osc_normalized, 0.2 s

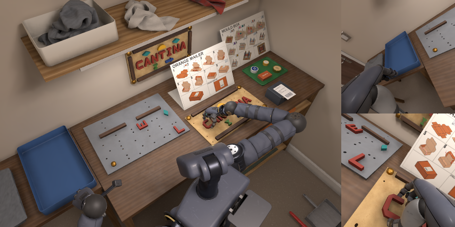R 360 -463 31, 3 16 -99, 98 -20 -1, 34, tips 15 13 124, 15 78 125, 6 45 63, -10 42 56, -22 42 51. L 360 300 253, 0 0 -100, -100 0 0, 96, tips 15 12 123, 21 -106 124, 4 -106 125, -13 -107 122, -28 -104 102. Base. Camera -139 368 1246, 45 -46 -76, -74 -67 -3

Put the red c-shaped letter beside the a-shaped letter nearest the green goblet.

[-0.001, 0.000, -0.010, 0.000, 0.000, 0.000, 0.61, 0.000, 0.000, 0.000, 0.000, 0.000, 0.000, 0.000, 0.000, 0.000, 0.000, 0.000, 0.000, 0.000, 0.000, 0.000, 0.000, 0.000, 0.000, 0.000, 0.000, 0.000, -1.00, 0.000, 0.000, 0.000, 0.000, 0.000, 0.000, 0.000, 0.000, 0.000, 0.000, 0.000, 0.000, 0.000, 0.000, 0.000, 0.000, 0.000, 0.000]
